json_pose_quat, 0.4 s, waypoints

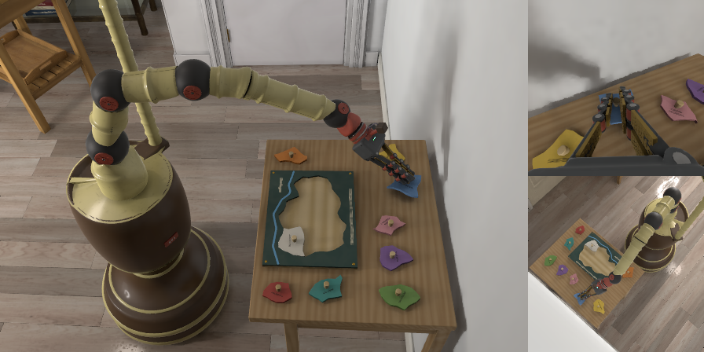R 781 504 67, 81 16 -56, 20 -98 1, 13. Camera 1145 -432 1239, -46 45 -77, 76 65 -8
{"arm": {"position": [0.781, 0.504, 0.067], "rotation": [0.045, -0.879, -0.092, -0.465], "gripper": 0.013}}

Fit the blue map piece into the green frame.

{"arm": {"position": [0.781, 0.504, 0.087], "rotation": [0.044, -0.880, -0.092, -0.465], "gripper": 0.000}}
